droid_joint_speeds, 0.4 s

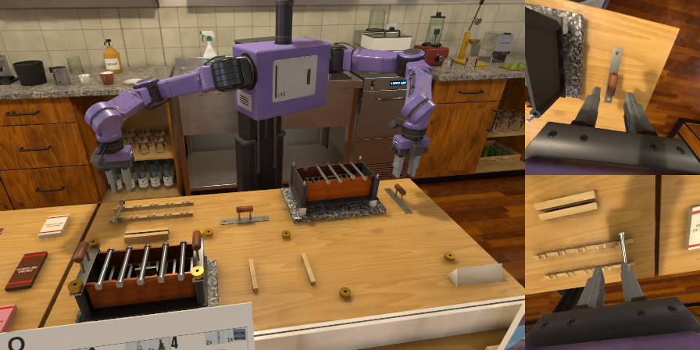R joints 109 136 78 105 38 117 -46, 164 -661 112, 0 1 -100, -40 -92 -1, 30. L joints 95 29 76 83 -57 -94 58, 559 120 109, 0 0 -100, 40 92 0, 40. Torso joints 751. Base. Camera 1112 -771 636, -73 47 -49, 54 84 0

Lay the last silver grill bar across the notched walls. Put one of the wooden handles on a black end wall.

[0.06, -0.01, -0.11, -0.16, 0.01, -0.13, -0.05, 0.68, 0.00, 0.00, 0.00, 0.00, 0.00, 0.00, 0.00, 0.57, 0.000, 0.000, 0.000, 0.000]
